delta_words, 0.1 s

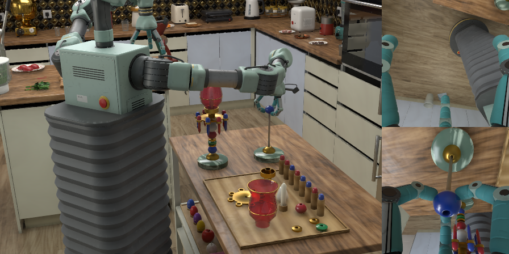R 298 683 2004, -17 98 9, -51 -1 -86, 29, tips 0 -21 131, 20 12 132, -19 12 132. L -201 434 2174, 0 100 0, 83 0 -55, 142, tips 0 82 147, 71 -41 147, -71 -41 147. Base. Camera 883, -1 34 94, 100 4 0

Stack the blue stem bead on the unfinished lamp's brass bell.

R left 2 down 16 away 3 tipaway 7 tipleft 4 close 15t500502499i495497499m504498498 L right 0 tipaway 0 B500500500
